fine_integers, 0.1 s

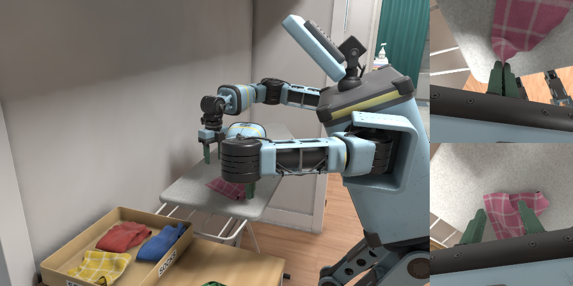R 557 -24 976, -1 1 -100, -54 -84 0, 55. L 387 112 915, 0 -1 -100, -53 -85 1, 2. Base. Camera 179 1155 1466, 29 -90 -33, -95 -30 -1
55689,-2392,97608,-30067,8864,269,5472,38662,11212,91536,30096,-8698,66,191,0,0,0

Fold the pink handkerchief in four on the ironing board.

55702,-1978,97424,-30147,8593,269,5472,38566,11206,91444,30312,-7917,74,0,0,9,-1
